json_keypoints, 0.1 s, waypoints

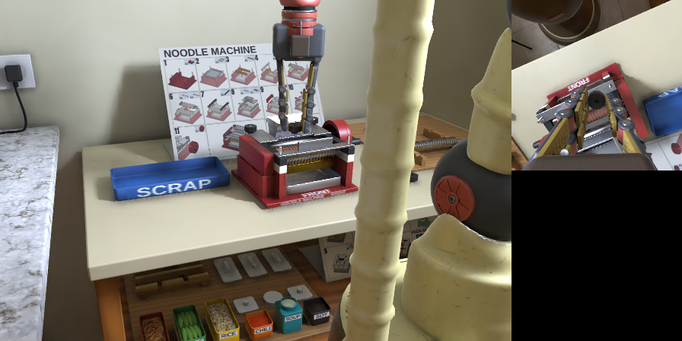R 448 73 174, -1 1 -100, 32 95 0, 26. Camera -359 430 432, 87 -30 -38, -32 -95 0
{"arm": {"points": [449.1, 72.3, 294.1, 440.7, 51.4, 174.0, 455.4, 94.7, 174.2]}}

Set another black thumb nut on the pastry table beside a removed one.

{"arm": {"points": [438.8, -4.6, 293.9, 422.8, -17.5, 173.9, 453.7, 9.3, 173.9]}}
